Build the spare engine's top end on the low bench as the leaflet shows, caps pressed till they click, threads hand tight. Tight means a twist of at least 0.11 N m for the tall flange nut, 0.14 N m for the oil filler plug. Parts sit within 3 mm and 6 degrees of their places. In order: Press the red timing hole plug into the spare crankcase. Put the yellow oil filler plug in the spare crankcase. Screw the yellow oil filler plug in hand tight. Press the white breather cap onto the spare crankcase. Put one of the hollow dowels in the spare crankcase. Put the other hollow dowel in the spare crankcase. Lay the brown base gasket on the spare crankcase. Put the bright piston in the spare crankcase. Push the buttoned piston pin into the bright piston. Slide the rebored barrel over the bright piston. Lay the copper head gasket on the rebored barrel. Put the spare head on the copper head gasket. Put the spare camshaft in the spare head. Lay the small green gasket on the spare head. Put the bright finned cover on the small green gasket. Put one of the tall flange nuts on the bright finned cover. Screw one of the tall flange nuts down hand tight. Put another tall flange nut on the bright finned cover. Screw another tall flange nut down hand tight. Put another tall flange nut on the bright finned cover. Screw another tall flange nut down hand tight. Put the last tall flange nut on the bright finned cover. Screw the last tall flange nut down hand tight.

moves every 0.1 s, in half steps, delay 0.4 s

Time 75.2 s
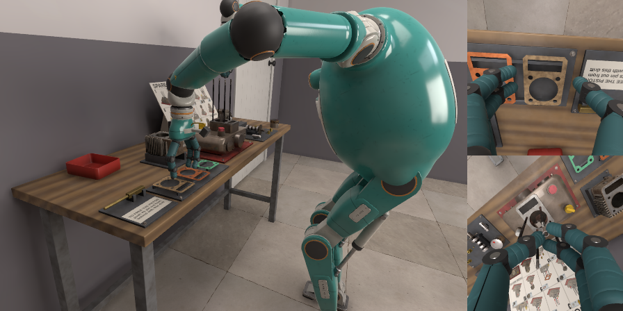C520 R492519537496600492416493446000t500492645i512509647m488503645e550480587 L466580437500600499458499409070t500545646i512457647m488457647e509492383

R499510502
R500508500501500498500
R500510500
R500510500
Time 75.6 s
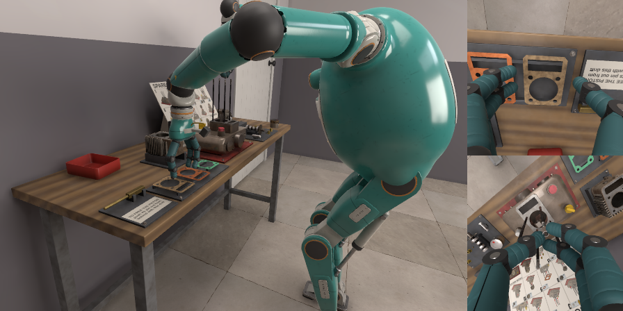C520 R492520537496600493416493446000t500491645i512509647m488503645e550480587 L466580437500600499458499409070t500545646i512457647m488457647e509492383

hold
hold
hold
R501514498504500508500
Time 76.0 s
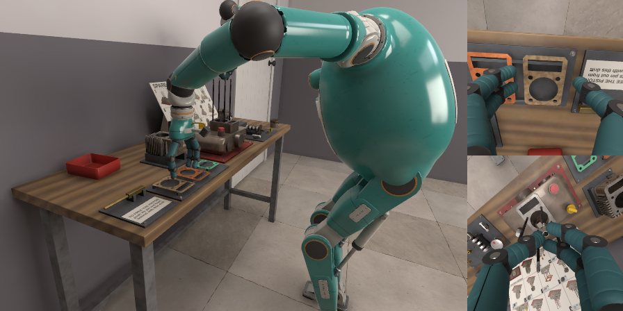C520 R492522537497600493416494446000t500491645i512509647m488503645e550481587 L466580436500600499458499409070t500545646i512457647m488457647e509492383

R503526500509500518500
R506534499511500524500
R504534498513500528500
R504538498515500530500e514510521
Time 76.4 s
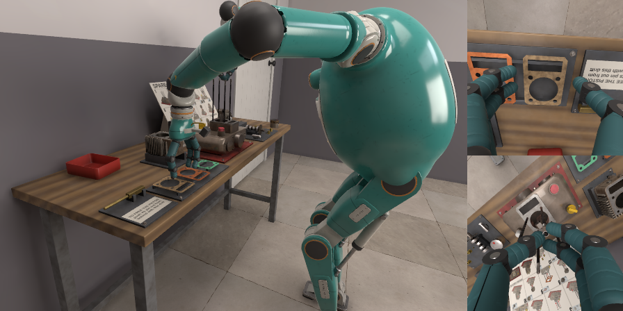C520 R492522537496600493416493446000t500491645i512509647m488503645e550481587 L466580436500600499458499409070t500545646i512457647m488457647e509492383

R504540498515500530500e512510517
R504542498515500530500
R506544499515500530500
R506548499513500528500
